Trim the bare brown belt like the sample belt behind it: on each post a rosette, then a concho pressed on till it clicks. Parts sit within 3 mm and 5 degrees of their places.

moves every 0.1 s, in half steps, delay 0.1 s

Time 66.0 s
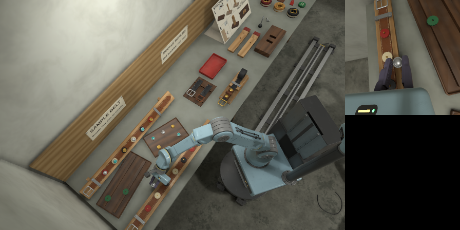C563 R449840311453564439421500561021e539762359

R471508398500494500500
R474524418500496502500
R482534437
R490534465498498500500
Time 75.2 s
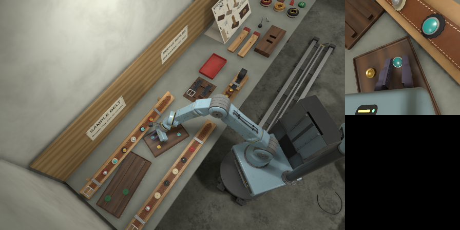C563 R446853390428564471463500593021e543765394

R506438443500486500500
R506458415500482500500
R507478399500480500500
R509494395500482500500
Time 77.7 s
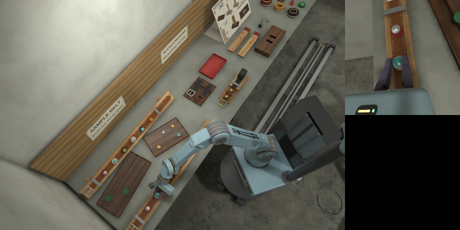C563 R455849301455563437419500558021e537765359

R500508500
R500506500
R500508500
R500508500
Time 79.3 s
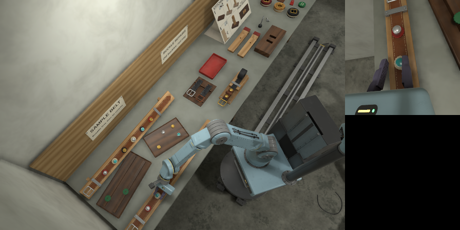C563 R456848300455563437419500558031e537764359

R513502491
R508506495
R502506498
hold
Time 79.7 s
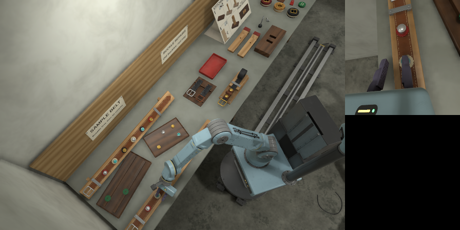C563 R458848299455563437419500559031e538763359

R500504500
hold
hold
R500514500
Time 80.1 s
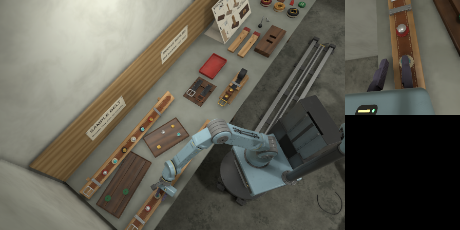C563 R458848299455563437419500558031e538763359

R500524498e485516511
R498528498e485518511
R498530500
hold
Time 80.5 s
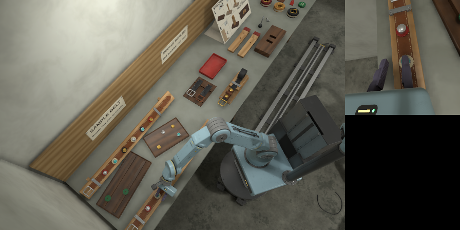C563 R458849299454562437419499558031e537764362

R500530498
hold
hold
R498514500
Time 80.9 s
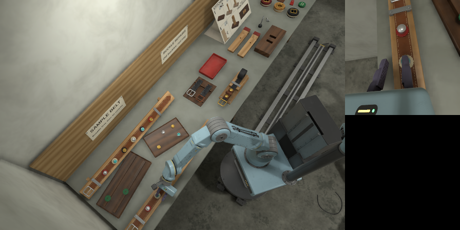C563 R458849299453562436419499559031e537765362

R496496504504502496500
R494472530502508496500
R492450561500514498500
R496460586502518498500
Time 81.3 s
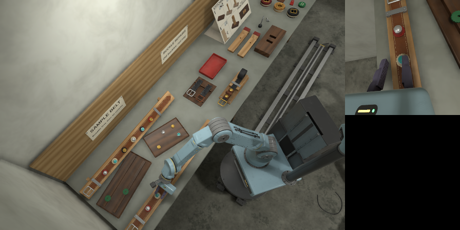C563 R457844304452563439421500562031e539762361

R497482602502520498500
R497496612500522500500
R498500614500522500500
R497502612502520500500
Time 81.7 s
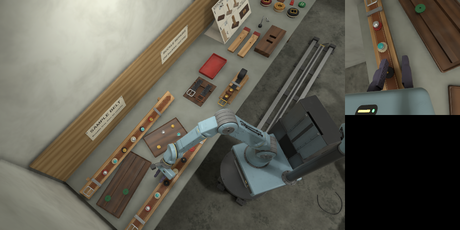C563 R456840327444564448432500573031e546756368

R497500610502520500500
R497500612500522498500
R497502612500522498500e515496541
R498506614502520500500
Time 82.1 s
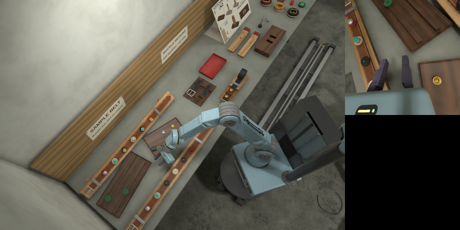C563 R456840352436565458445500583031e550753377

R499512608500518500500
R500528588500514500500
R498540566500508500500
R498538536500504500500
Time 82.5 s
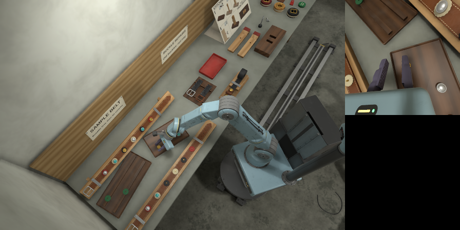C563 R455845373432565466455500589031e551755386

R499528518
R500514504
hold
hold
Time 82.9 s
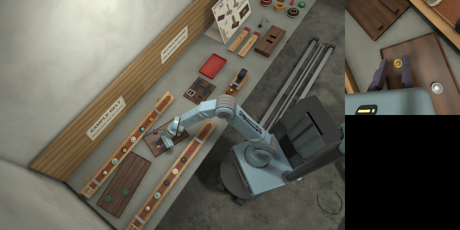C563 R455850377431565466456500590031e548758389

hold
hold
R502508496
R502516494
R502524494
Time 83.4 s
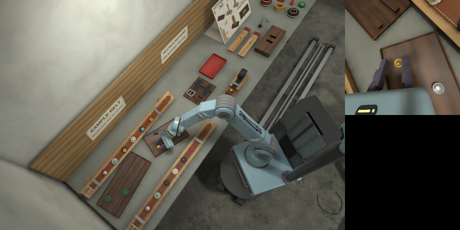C563 R455851376432565466456500590031e548758389

R502528498
R500524500
R500516500
R500506498
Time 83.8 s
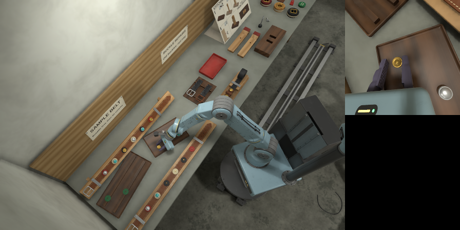C563 R456856376432565466456500590031e545761389

hold
hold
R500500500500500500468
hold
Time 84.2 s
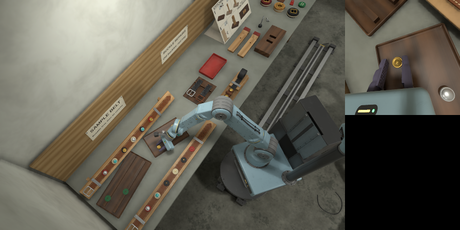C563 R456857375432565466456500590031e545761389

hold
hold
hold
hold
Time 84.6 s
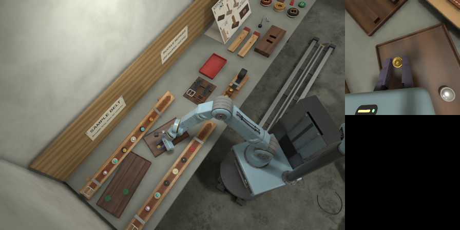C563 R456857375432565466456500590022e545761389

hold
hold
R500486500500498500500
R500468498500496500500
R505446486500490500500
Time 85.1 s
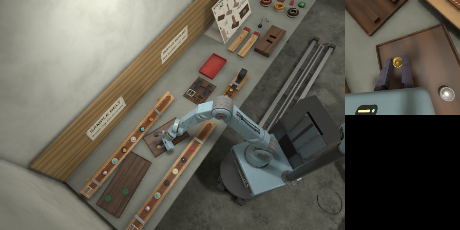C563 R456856375432565466456500590021e545761389

R508434465500482500500
R514444435502476500500
R518466409500474500500
R519486398500472500500e502490474
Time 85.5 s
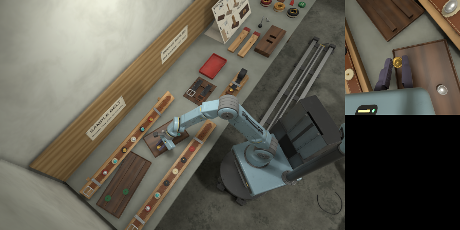C563 R457843368436565458445500583021e551755386

R521496394500470498500e494498476
R521502394500472498500
R521502392500472500500
R521504394500474502500
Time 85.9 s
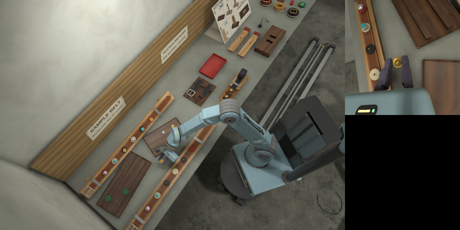C563 R462841344447565445428500570021e550753379

R521508398500476500500
R518520417500482500500
R512528439498488500500
R506528466
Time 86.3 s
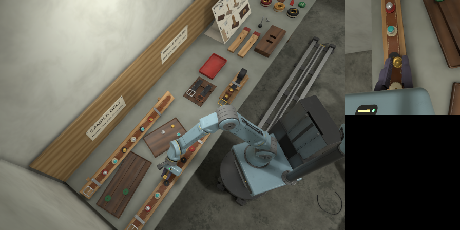C563 R467844323457565437417500556021e547755372

R503524482500498500500
R502514494
hold
hold
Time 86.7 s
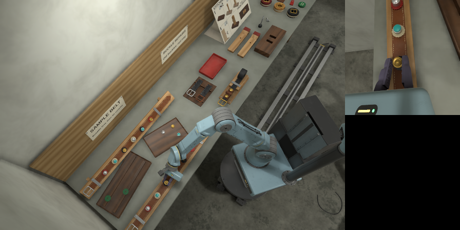C563 R468849318459565436416500554021e544758372

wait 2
R500502500
R500506500
R500508500
R500508502
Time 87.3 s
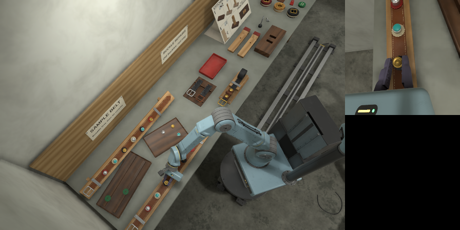C563 R468849318459565436416500554021e543758372

R500508500
R500508500
hold
hold
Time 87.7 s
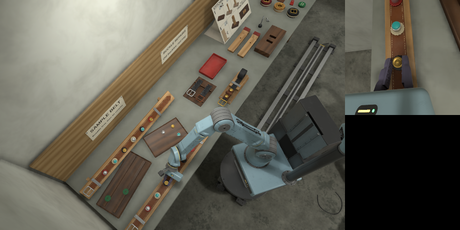C563 R468851318459565436416500554021e542759373

hold
R500502500500500500510
hold
hold
hold
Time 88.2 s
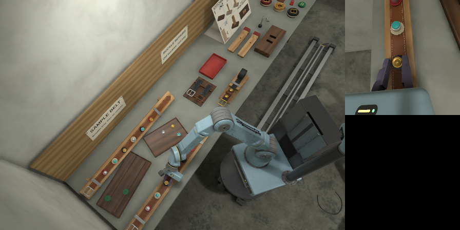C563 R468851318459564436416500554030e542760373

R500494500
R498486502
R500482500
R506484496
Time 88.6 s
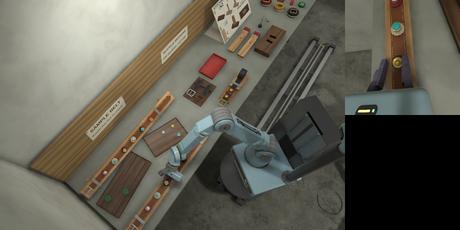C563 R468850318459565436416500554032e543759373

R513488491
R517496489
R515502491
R508506495
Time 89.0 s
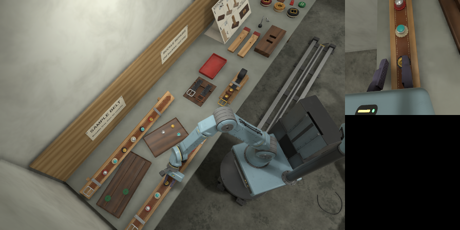C563 R470847316459565436416500554032e545757372

R502506500
R500504500
hold
hold
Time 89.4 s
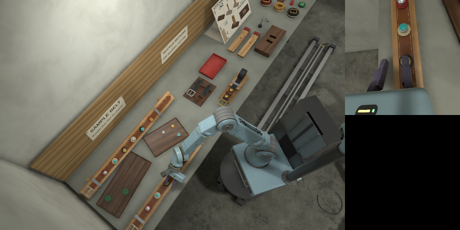C563 R471848316459564436416500554032e545757372

R500512500e493508509
R498520500e489512511
R498522500e486514505
R498526500e488512503
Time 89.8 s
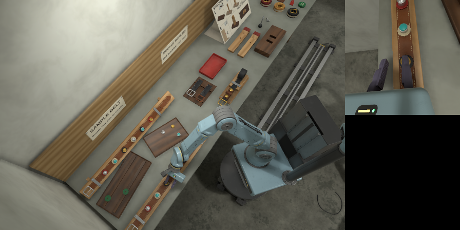C563 R471848316458563435416500554032e544757373

Re488512501
hold
R500524498504500496500
hold
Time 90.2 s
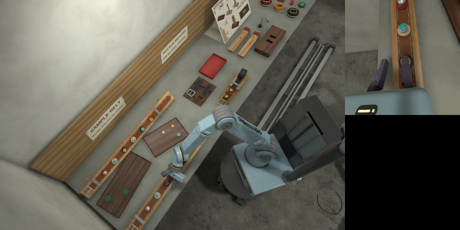C563 R471848316458563435416499554032e544758374

hold
R498510500
R496492506502504496500
R492468529502510498500
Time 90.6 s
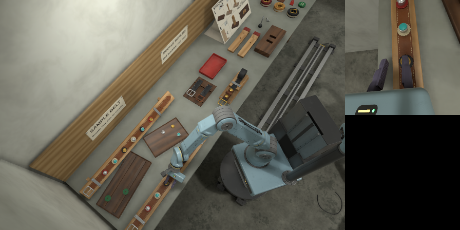C563 R471848316458564435416500554032e545757373

R490450555502516500500
R489462583502522498500
R489484601500526498500
R487494609500526500500
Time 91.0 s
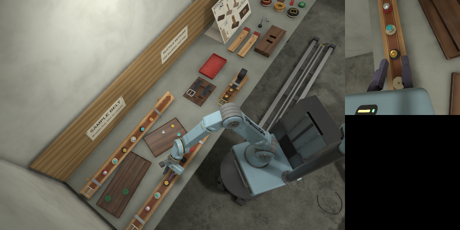C563 R468840330451565442424500565032e551751374

R489498609500526500500
R491500607500526500500e516496537
R491502609500526500500
R489502609502526500500
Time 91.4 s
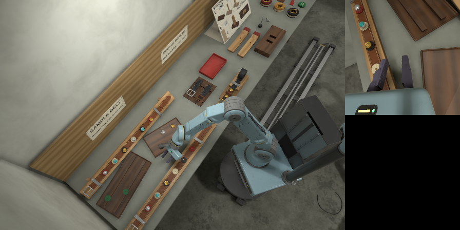C563 R466840354440565453439500579032e556750381

R489500609502528500500
R489500609500528500500
R491502609500526500500
R491508609500524500500
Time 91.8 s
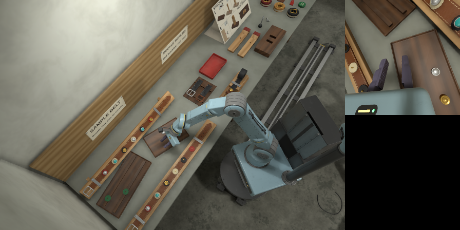C563 R464840379432565467456500590032e558750387

R491514603500522500500e496516536
R493528583500518500500e491522539
R496540558500512500500
R496538532
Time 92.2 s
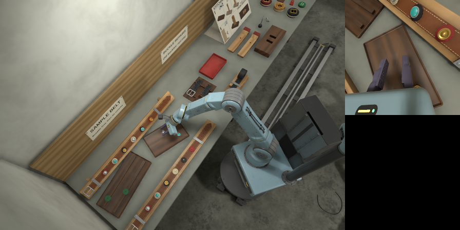C563 R462845399428565477470500595032e557753395

R499528516
R500514504
hold
hold
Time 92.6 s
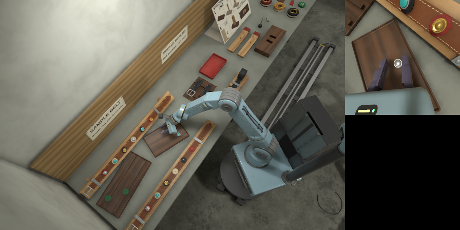C563 R462850402428566478471500596032e554757398

hold
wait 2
R502508496
R502516494
R502524494
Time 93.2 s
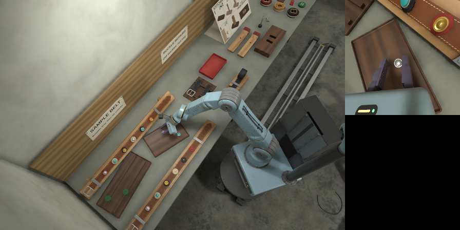C563 R462851401428566478471500596032e554757398

R502528498
R502524500
R500514500
R500506500
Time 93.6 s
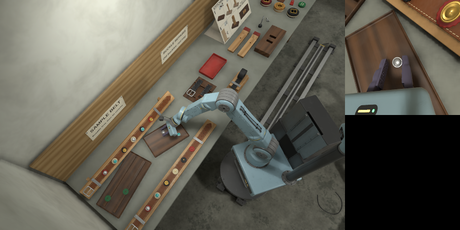C563 R462856401428566478471500596032e551759399

hold
R500500500
R500500500500500500468
hold
hold
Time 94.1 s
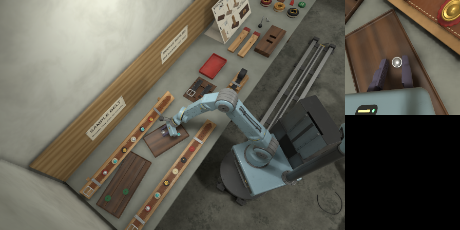C563 R462857401428566478471500596029e551760399

hold
hold
hold
hold
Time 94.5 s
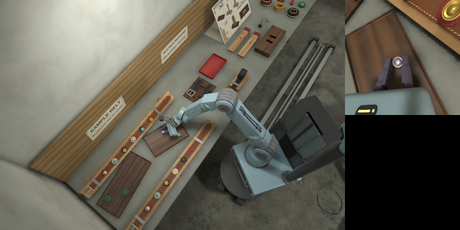C563 R462857401428566478471500596021e551760399

hold
R500486500
R500468498
R503446486500496500500
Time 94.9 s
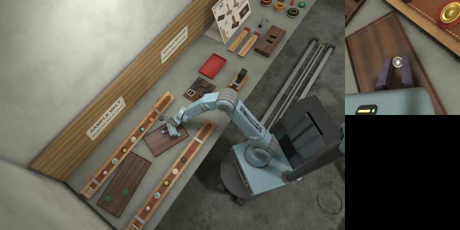C563 R462855401428566478471500596021e551759399

R508432471500494500500
R518442443500492500500
R524462416500490500500e530464462
R526484402500490500500e522472462
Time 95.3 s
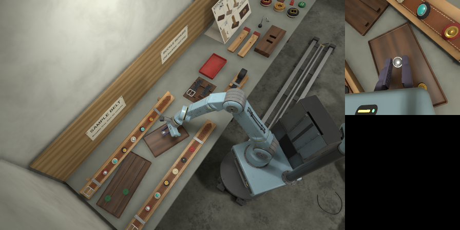C563 R465842392429565475466500594021e558752393

R527496400500490500500e513478459
R529500400500490500500e509482455
R529500400500492500500e509484453
R527500400500490500500
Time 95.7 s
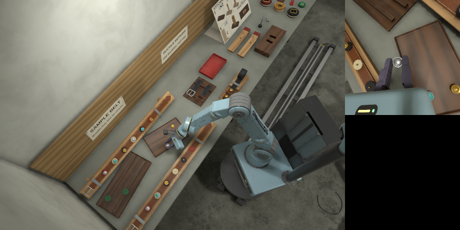C563 R471841370431565470460500592021e562746384

R527502400500490498500
R529506400500492498500
R528512404500492500500
R521522422500494500500
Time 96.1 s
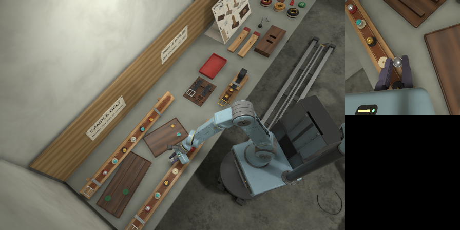C563 R478842347434566465454500589021e563744372

R516530445500496500500
R510530467
R505524486
R502514496
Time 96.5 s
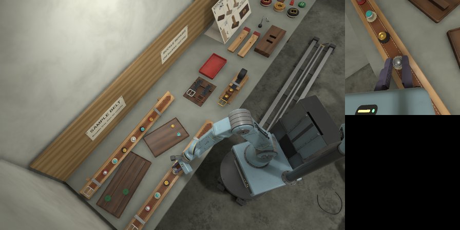C563 R481847337434566463451500587021e560745363

hold
hold
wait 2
R500504498
R500508498
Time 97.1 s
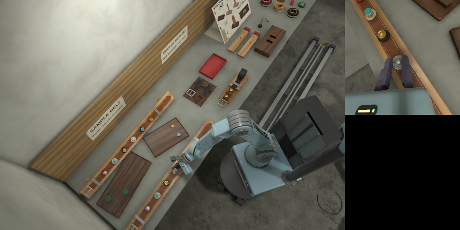C563 R481849336434566463451500587021e559746362

R500508498
R500506500
R500508500
R500508500
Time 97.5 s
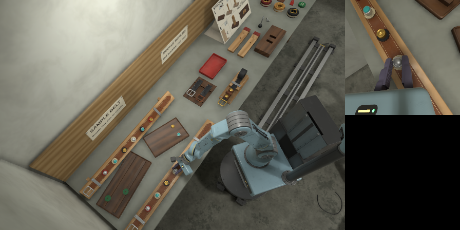C563 R481850336434566463451500587021e558746361

hold
R500502500
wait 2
R500502500500500500511
hold
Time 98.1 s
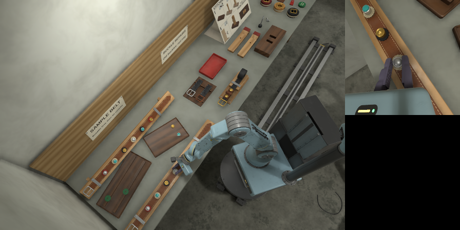C563 R481851336434566463451500587021e557747361

hold
hold
R500496500
R498486502
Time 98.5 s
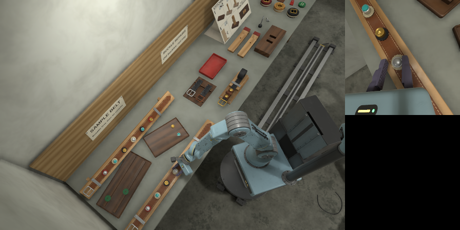C563 R481851336434566463451500587032e557747361

R500480500
R505484492
R507490485
R509494483
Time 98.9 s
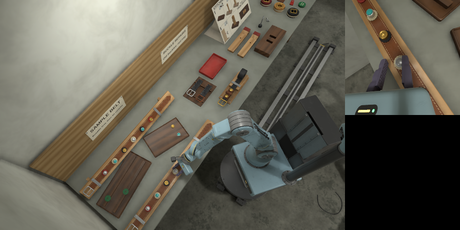C563 R482848335434566463451500587032e559745361

R507502487
R504508494
R502508498
hold
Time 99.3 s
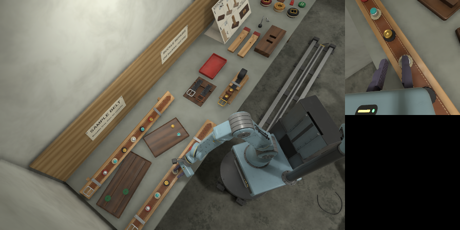C563 R483848333434566463451500587032e560745359

hold
R500512500
R500520500
R500522500
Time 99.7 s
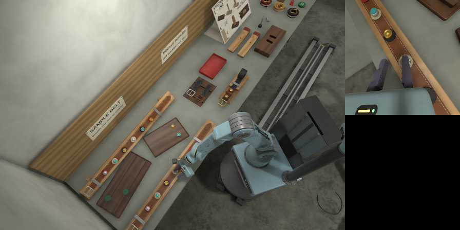C563 R483848333433565463451500587032e560745359

R500524500
R500524498
hold
hold
R498508502
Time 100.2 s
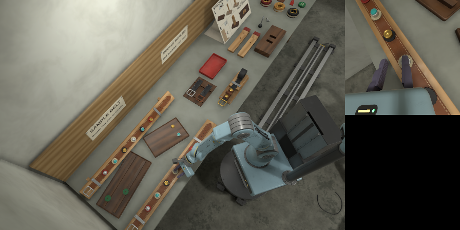C563 R483848333433564463452500587032e559745358

R499492508502502494500
R500470534502504496500
R502454562502506498500e539476547
R506466590500510498500e534480556
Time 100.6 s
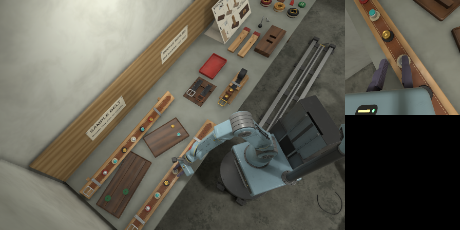C563 R483846336434566464453500588032e562744361

R507486604500512498500e521490551
R507498608502512500500e515496547
R509500610502512500500
R509500610500512498500
